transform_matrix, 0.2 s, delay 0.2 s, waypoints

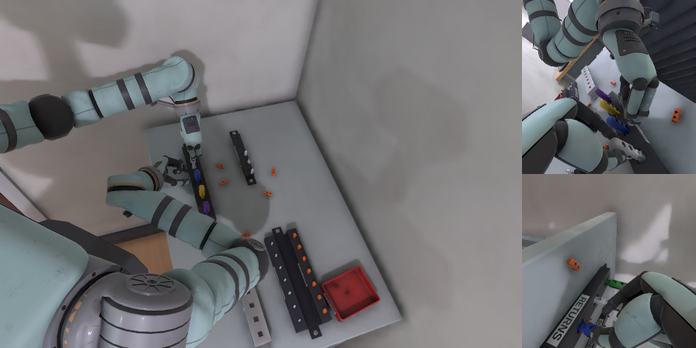R 434 -44 54, 45 -59 -67, 79 61 0, 10, tips 13 23 104, 13 56 105, 6 36 62. L 487 -36 76, -1 -1 -100, 69 73 -2, 3, tips 12 -28 104, 15 -49 105, 6 -38 54. Base. Camera 40 -359 865, 51 15 -85, 41 -91 9
right matrix: -0.409 0.792 0.452 0.434 0.533 0.610 -0.587 -0.044 -0.741 0.001 -0.672 0.054; gripper: 0.010; thumb: 0.013 0.023 0.104; index: 0.013 0.056 0.105; middle: 0.006 0.036 0.062
left matrix: -0.728 0.685 -0.015 0.487 0.685 0.728 -0.014 -0.036 0.001 -0.020 -1.000 0.076; gripper: 0.003; thumb: 0.012 -0.028 0.104; index: 0.015 -0.049 0.105; middle: 0.006 -0.038 0.054
base: 0.000 0.000 0.000

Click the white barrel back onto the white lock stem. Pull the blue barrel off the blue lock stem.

right matrix: -0.409 0.792 0.452 0.434 0.533 0.610 -0.587 -0.045 -0.741 0.001 -0.672 0.055; index: 0.012 0.056 0.105; middle: 0.005 0.036 0.061
left matrix: -0.750 0.661 -0.016 0.486 0.661 0.750 -0.014 -0.037 0.003 -0.021 -1.000 0.069; gripper: 0.001; thumb: 0.017 -0.057 0.090; index: 0.019 -0.021 0.089; middle: 0.006 -0.038 0.053
